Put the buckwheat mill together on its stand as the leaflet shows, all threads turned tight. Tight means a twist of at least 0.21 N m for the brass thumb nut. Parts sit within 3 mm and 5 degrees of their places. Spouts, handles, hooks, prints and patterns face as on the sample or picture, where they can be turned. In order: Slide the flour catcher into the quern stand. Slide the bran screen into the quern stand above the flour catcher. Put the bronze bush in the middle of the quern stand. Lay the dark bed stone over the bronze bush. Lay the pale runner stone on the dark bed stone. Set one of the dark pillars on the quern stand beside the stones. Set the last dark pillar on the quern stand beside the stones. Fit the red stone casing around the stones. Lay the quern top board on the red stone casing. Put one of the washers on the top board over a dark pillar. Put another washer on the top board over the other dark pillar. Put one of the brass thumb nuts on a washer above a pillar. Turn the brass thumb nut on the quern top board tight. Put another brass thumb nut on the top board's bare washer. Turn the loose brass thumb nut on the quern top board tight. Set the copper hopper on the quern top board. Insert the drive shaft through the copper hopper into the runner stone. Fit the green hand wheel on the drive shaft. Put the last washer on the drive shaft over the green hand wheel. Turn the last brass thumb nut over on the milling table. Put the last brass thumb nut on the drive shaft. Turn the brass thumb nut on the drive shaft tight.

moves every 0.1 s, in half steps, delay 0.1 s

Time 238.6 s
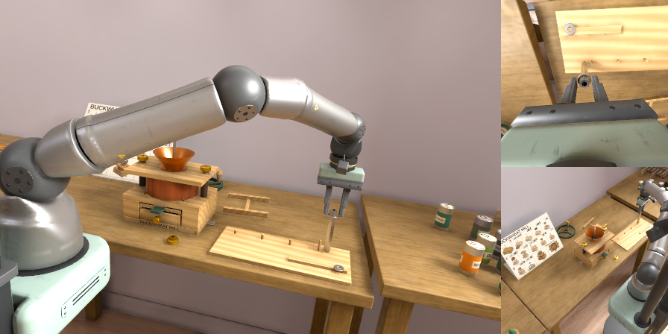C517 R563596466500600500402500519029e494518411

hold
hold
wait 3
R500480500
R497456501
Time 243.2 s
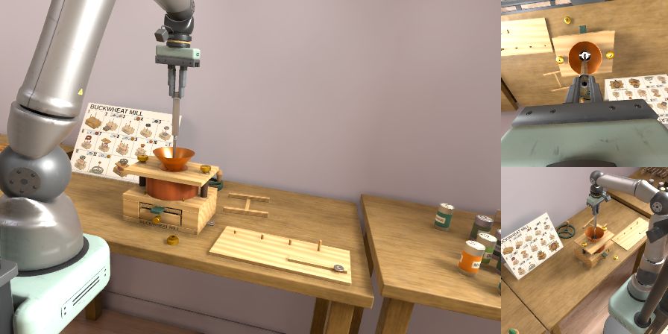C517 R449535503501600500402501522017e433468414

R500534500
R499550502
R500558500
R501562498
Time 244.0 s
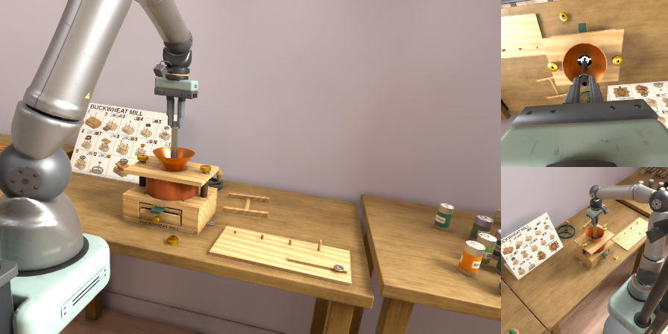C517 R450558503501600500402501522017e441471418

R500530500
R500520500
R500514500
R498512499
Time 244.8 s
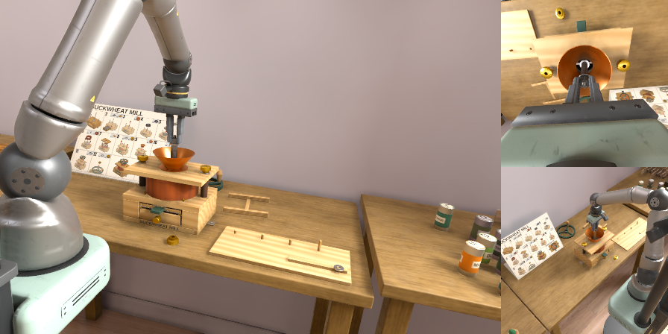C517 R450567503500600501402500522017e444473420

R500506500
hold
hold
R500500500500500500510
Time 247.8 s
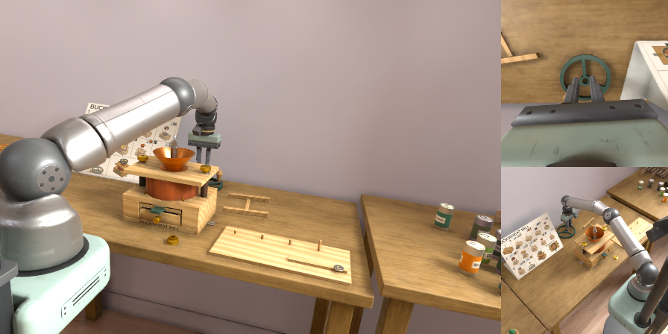C517 R465606568500600500401500513020e453533480

hold
hold
hold
R500500500
hold
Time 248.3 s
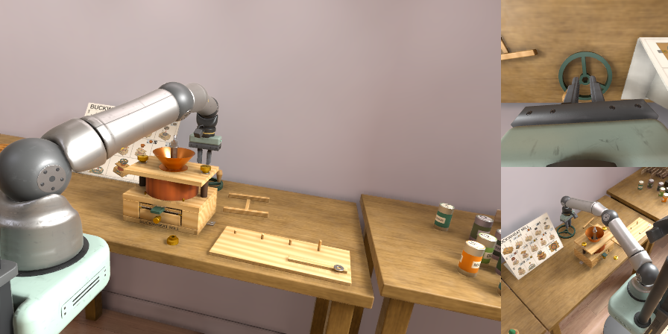C517 R465607569500600500401500512020e452534480

hold
R500512500498500499500
R500526500
R500538500e506520502
R500542500e507522500
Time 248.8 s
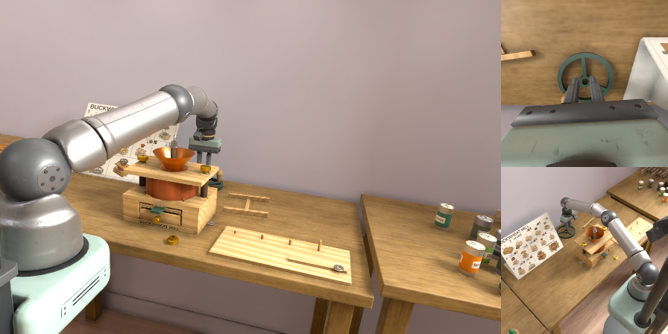C517 R465612569500600500401500512020e453537481

R500544500e503522502
R500544500e502520501
R500538500e502518501
R500532500e502518501
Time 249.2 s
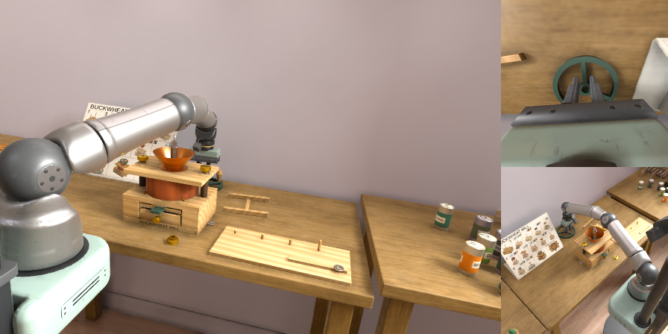C517 R465621569500600500401500512020e453542482

R500524500
R500518500
R500510500
hold
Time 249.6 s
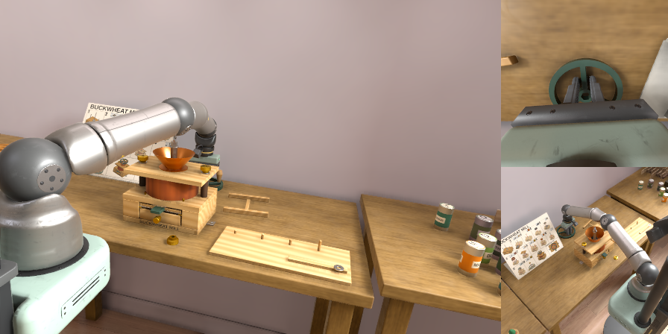C517 R465626569500600499401500512020e453544482

hold
R500500500501500498480
hold
hold
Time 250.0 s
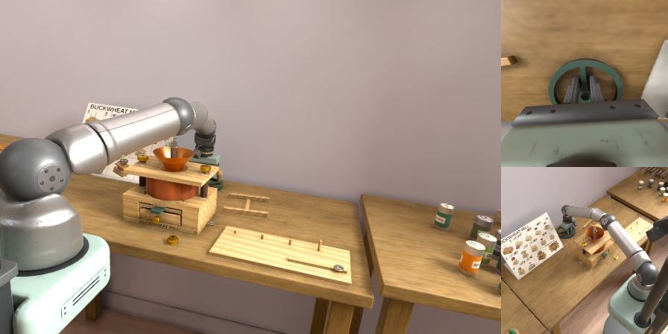C517 R465626569501600500401501512010e453544482

hold
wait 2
R498480496500502500500
R498458489500504500500
R494434475500508500500
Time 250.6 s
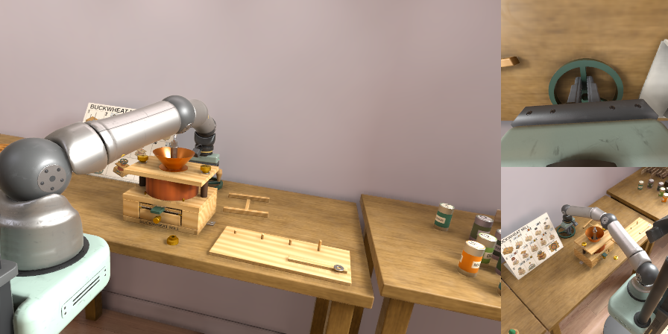C517 R464621568501600500401501514010e454540481

R490418460500514500500
R485408453502516501500
R484406450502516501500e515406446
R485406448500516500500e510416447
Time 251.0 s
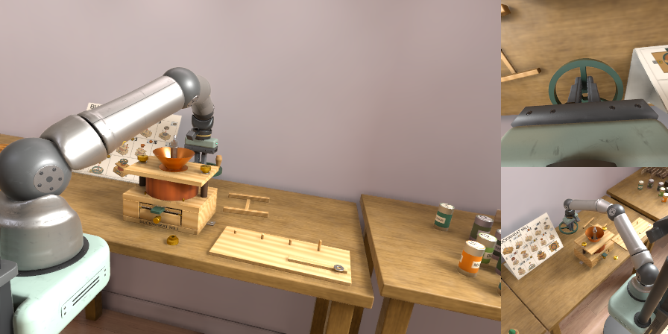C517 R462603558500600500403500525010e458519471

R487406449498516499500
R484406450500516500500
R484406450500518500500
R485404448500518500500
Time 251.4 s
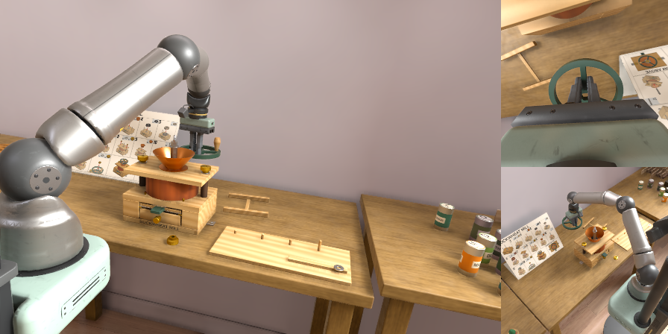C517 R458583547501600500407501537010e456502459

R485406448500516500500e485434441
R482412442500516500500
R481420433500518500500
R476434421500518500500
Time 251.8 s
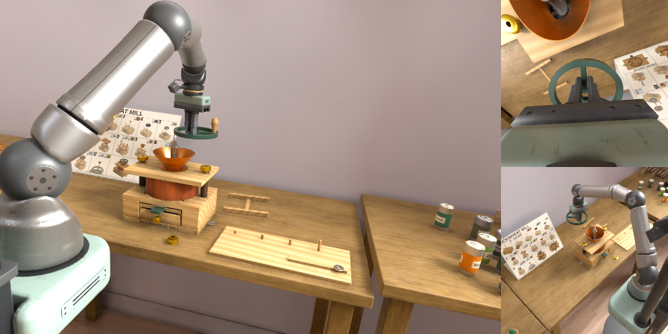C517 R455564534501600500413501549010e452487445

R476450411500518500500
R473464405500518500500e456440413
R472476402500516500500
R473486405500516500500
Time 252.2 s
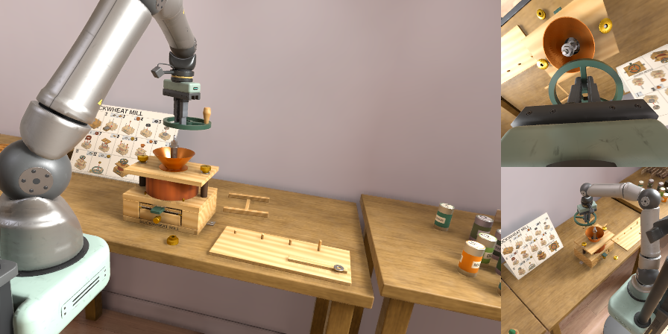C517 R449556513501600500420501560010e441473426

R475494413500514500500
R481508433500510500500
R487522456497508501500
R496528481
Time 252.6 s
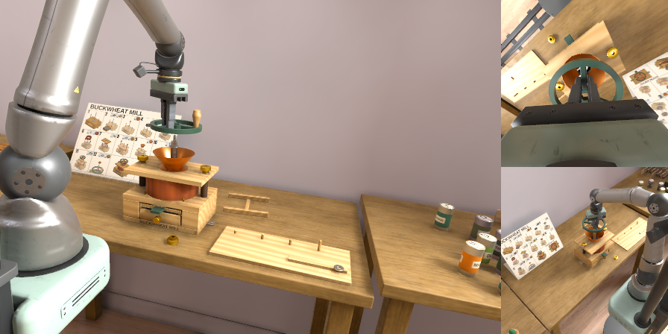C517 R444558498500600499426501567010e428467416

R500526496500500500500
R500524500
R499520502
R499510502
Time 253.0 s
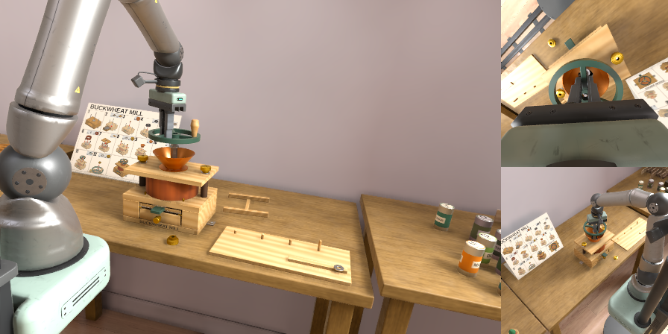C517 R444564498500600499426501567010e431468417

hold
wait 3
R500498500501500498500
hold
hold
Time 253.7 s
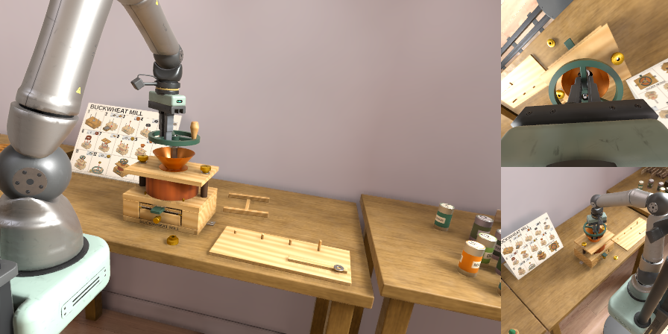C517 R444564498501600499426501567010e430468417

R501504498
R501508498503500499500
R503512499
R500512500
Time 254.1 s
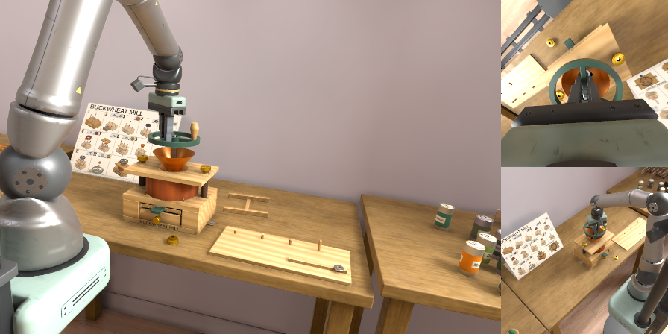C517 R444566497501600500426500567010e431468417

R500512500
R500510500
R500506500
hold
